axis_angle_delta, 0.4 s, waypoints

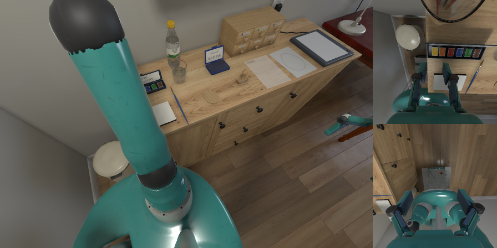R 438 18 1095, 0 0 -100, 0 -100 0, 96. L 51 605 934, 0 0 -100, 100 -1 0, 36. Camera 88 60 1407, 21 45 -87, 91 -42 0

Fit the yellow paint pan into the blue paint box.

right position: 0.0 0.0 0.0
left position: 0.0 -1.4 2.6; rotation: 0.62 -0.60 -0.51 0.4; gripper: 5.0
